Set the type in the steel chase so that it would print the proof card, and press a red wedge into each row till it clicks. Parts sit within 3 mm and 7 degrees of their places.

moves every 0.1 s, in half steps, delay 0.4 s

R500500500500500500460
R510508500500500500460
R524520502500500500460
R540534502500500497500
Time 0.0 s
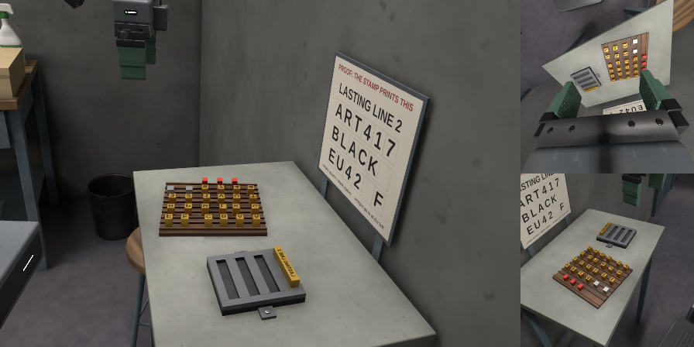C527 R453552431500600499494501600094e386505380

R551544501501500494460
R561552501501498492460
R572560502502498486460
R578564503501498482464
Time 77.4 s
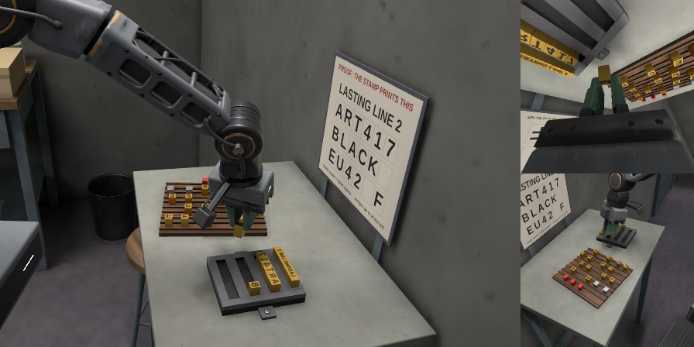C527 R500611413508596526406498535015e425521384

R507500454509462498500
R509502455510462497500
R505508458510464497500
R506512468506476498500
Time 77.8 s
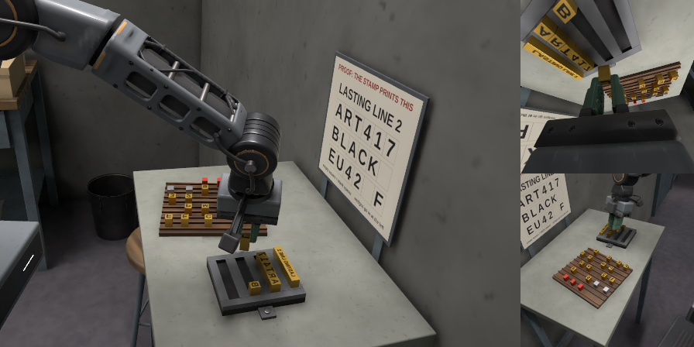C527 R502611403498595532400497502015e428523379

R504516482
R502510493
R500504497
hold
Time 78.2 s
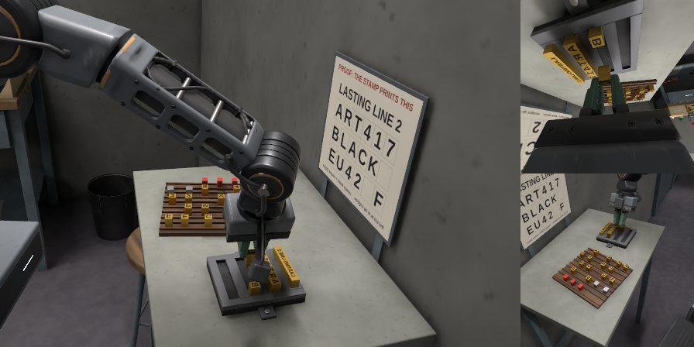C527 R503611393490592537403500475015e433527375

hold
hold
R500514500
R502526499
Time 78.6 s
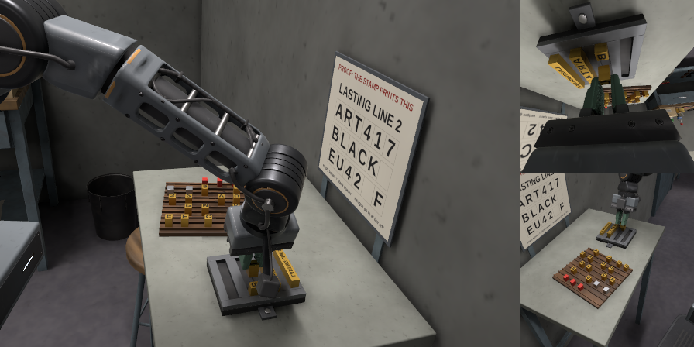C527 R504613391489592537404500471015e434528373

R502530496
R502524496
R500518497
R500514497
R500508497500500500500
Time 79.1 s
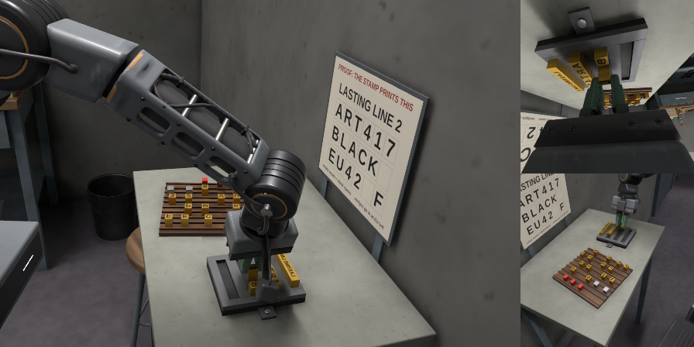C527 R504616391489592537404500471015e435529373

hold
R500502500
hold
R500502500500500500510
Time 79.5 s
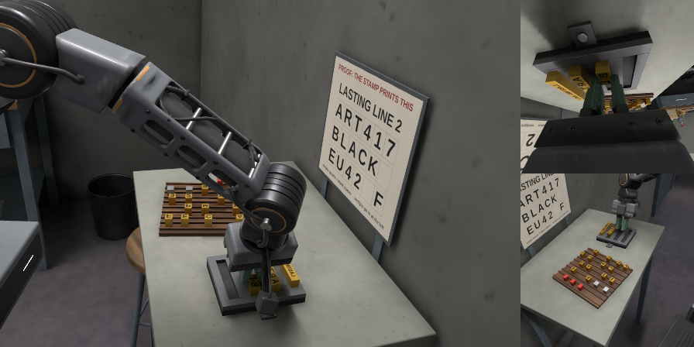C527 R504620390489592537404500471015e437531373

R500502500500500500508
hold
hold
hold
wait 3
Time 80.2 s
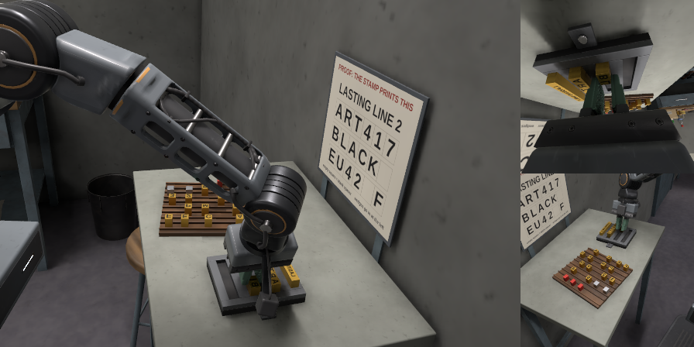C527 R504621390489592537404500471016e437531373

R500484500
R500472503498502501500
R500470513496516501500
R501476524492530503500
R502484532490538503500
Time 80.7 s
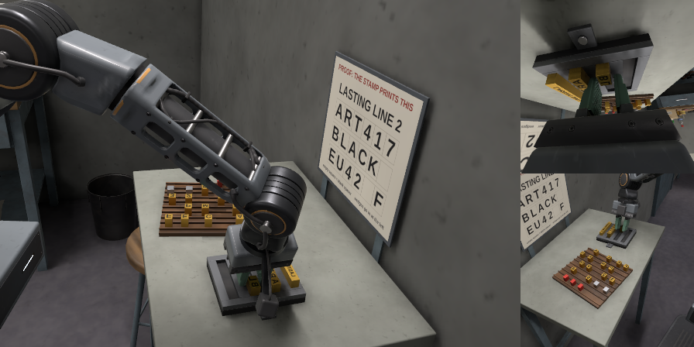C527 R504621390489592537404500471023e437531373

R501490534490538503500
R501494537491538502500
R500496536493540500500
R500498536493540500500
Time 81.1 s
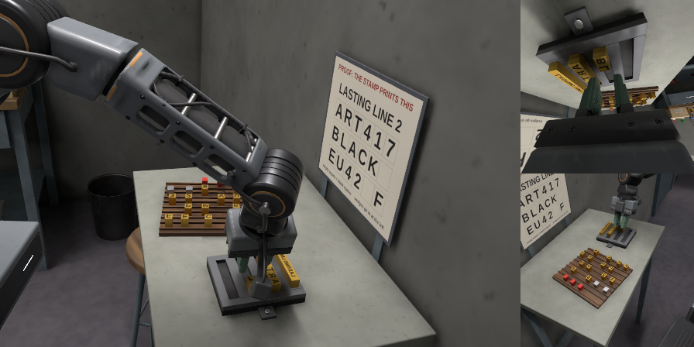C527 R504615392492593536402498482023e434528374

R500500536493540500500
R501500534494540499500
R500500533496540498500
R500500533496540498500
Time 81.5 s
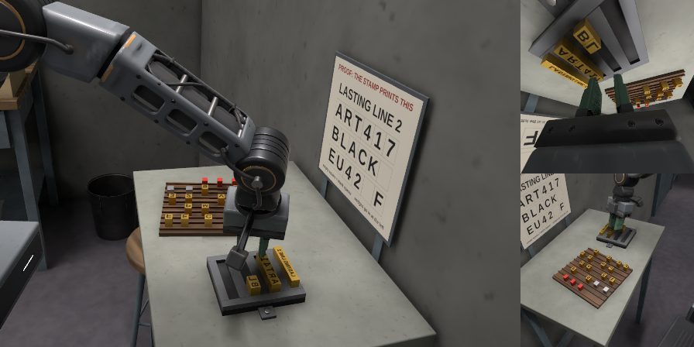C527 R504614400500595530401497510023e431525379

R498500534499540498500
R500500533499540498500
R499500531499540496500
R499500531499540496500
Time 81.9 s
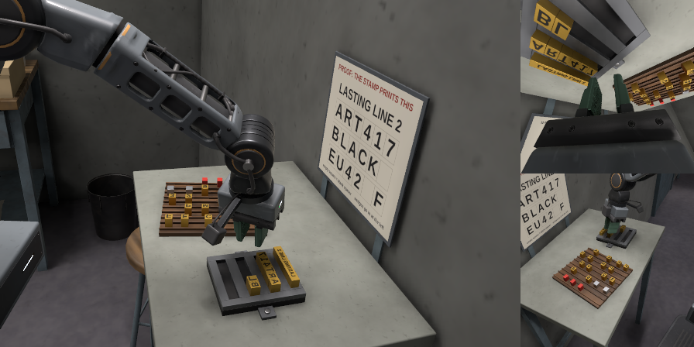C527 R505614407509597525408498539023e428523383

R497498532501540494500
R499498531502540496500
R498498530502540496500
R498500530504540495500
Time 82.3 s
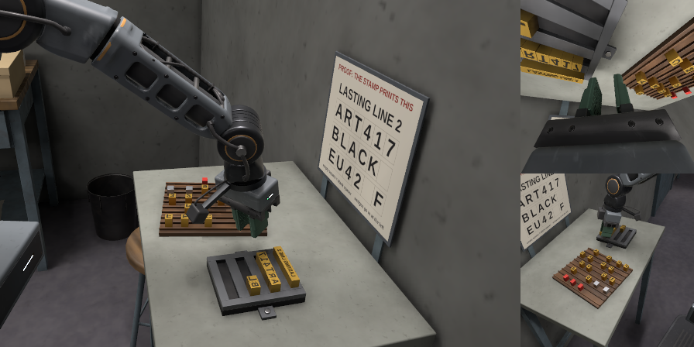C527 R504614414517597519423501564023e426522387

R496500531505538494500
R498500530504540492500
R495500529505540491500
R495502529507540492500
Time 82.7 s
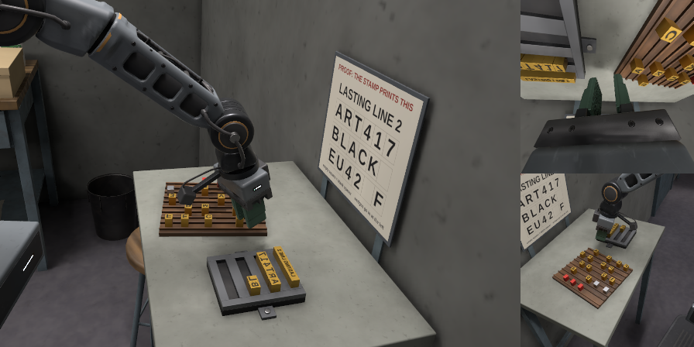C527 R504614421526596513445503584023e423521390

R495504526507536492500
R497510522505522494500
R496514518503508498500
R499510508
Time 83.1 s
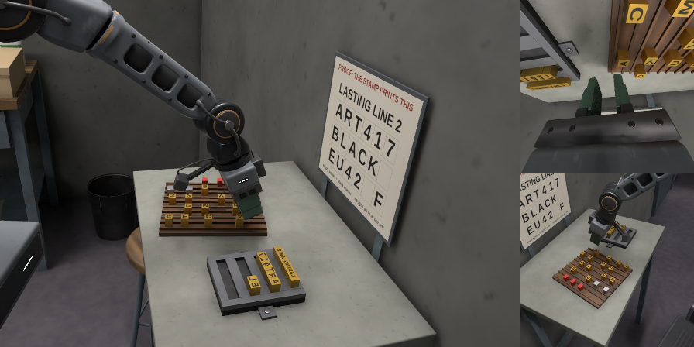C527 R504614427533594508468503595023e422521394

hold
R500500500
hold
hold
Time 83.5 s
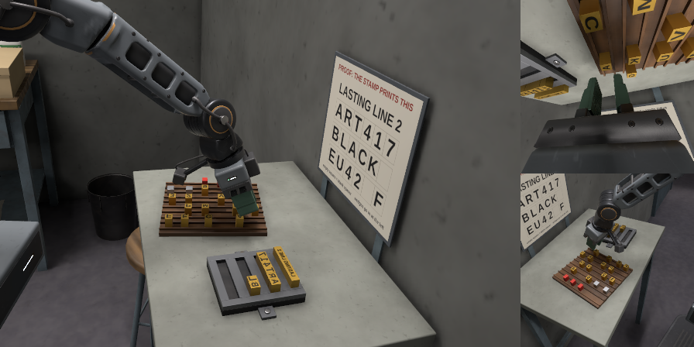C527 R502616432539592505488500599023e421521397

R500514500
R500526500
R500528500
R500518500
R500508500
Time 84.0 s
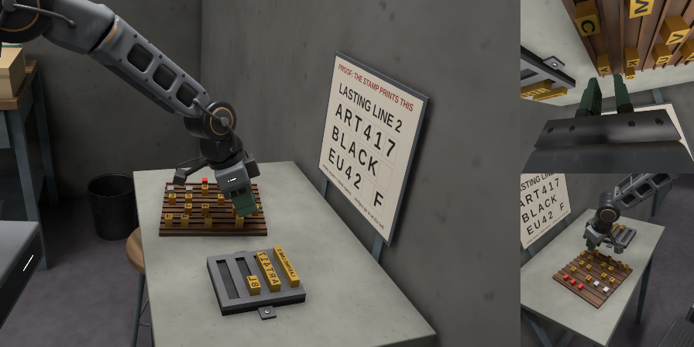C527 R502616433539592505488500599023e422522397

hold
hold
R500500500500500500477
hold
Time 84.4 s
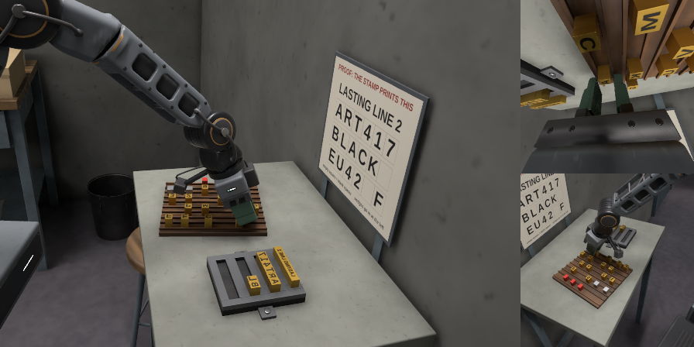C527 R502621433539592505488500599023e423524399

hold
hold
hold
hold
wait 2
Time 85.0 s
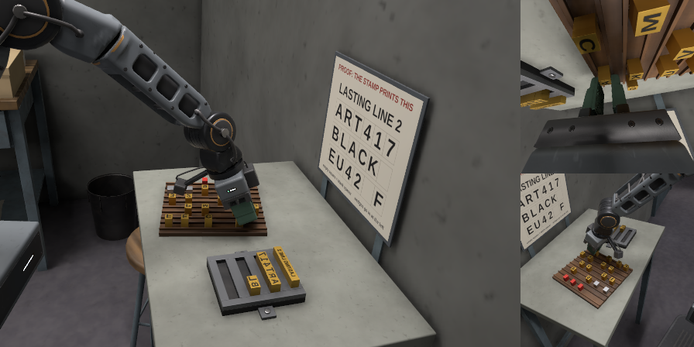C527 R503621433539592505488500599016e424524399

R500486500
R500470500498498501500
R500462500497484502500
R502466499495470506500
R501474489495464509500
R503480480495462509500
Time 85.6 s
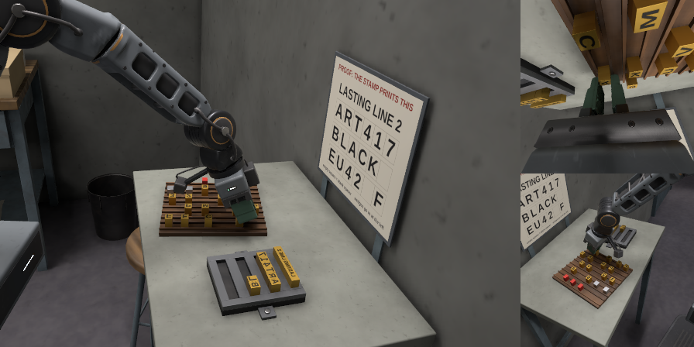C527 R503621433539592505488500599015e423523398

R502486476495460506500
R502490473495460506500
R502494470495460506500
R501496469498460507500
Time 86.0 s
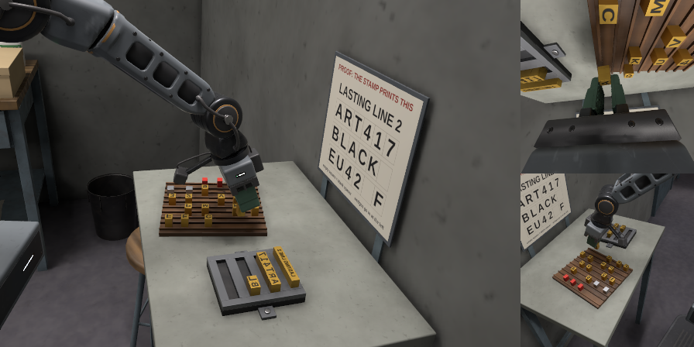C527 R503614432534594508471502596015e422521396

R501500469499460506500
R501500469498460504500
R501500469498460504500
R501500469500460503500
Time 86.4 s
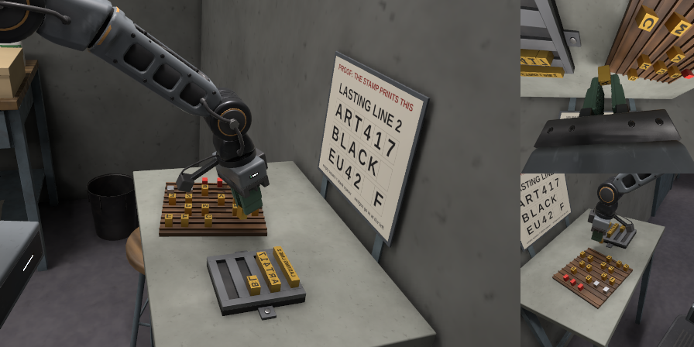C527 R503611426525596515441503581015e422521392

R500500467502460503500
R500500467502460503500
R500498467503460500500
R500498467503460500500
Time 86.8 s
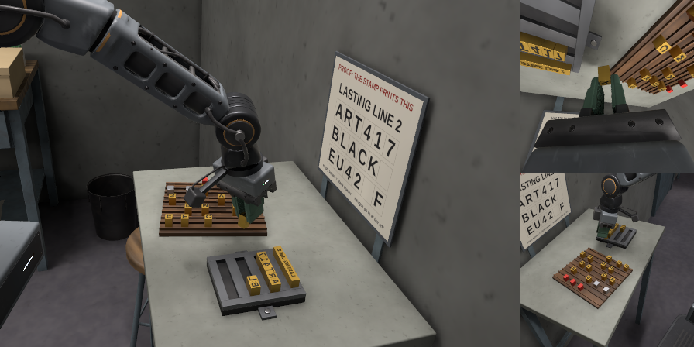C527 R503611420517597519423501564015e424521389

R499498466506460501500
R499500466506460501500
R499500466507460500500
R498500464507460500500
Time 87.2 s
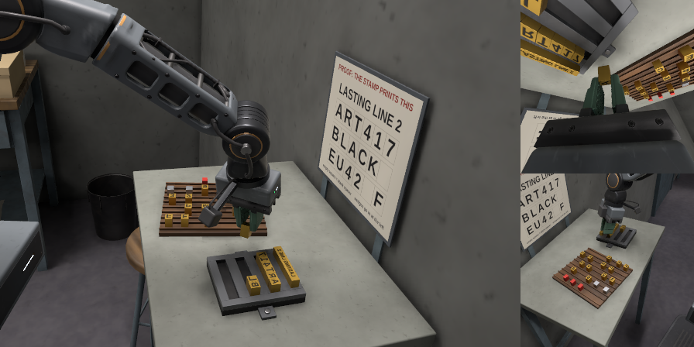C527 R503611412508596526406498535015e426522385

R498500464507460500500
R499500463509460498500
R499504463510462497500
R499506466510464497500
